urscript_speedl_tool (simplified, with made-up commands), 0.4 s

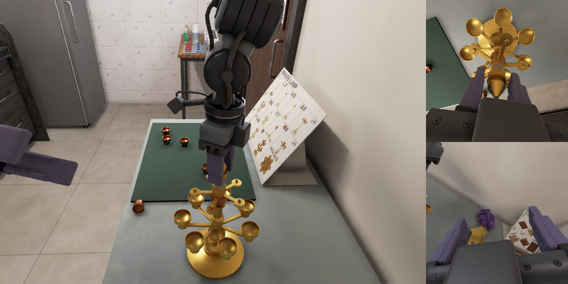R -167 167 212, 98 17 -10, 7 -79 -61, 94. L 26 335 407, 0 100 1, -44 1 -90, 38. Base. Camera 597, 2 55 84, 100 -3 0

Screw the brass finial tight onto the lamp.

right: speedl(in_tool([0.000, 0.000, 0.000, 0.00, 0.00, 0.00]), a=5)
right: rq_move(0)
left: speedl(in_tool([0.000, 0.000, 0.000, 0.00, 0.00, 0.00]), a=5)
left: rq_move(211)
set_base([0.000, 0.000, 0.000])
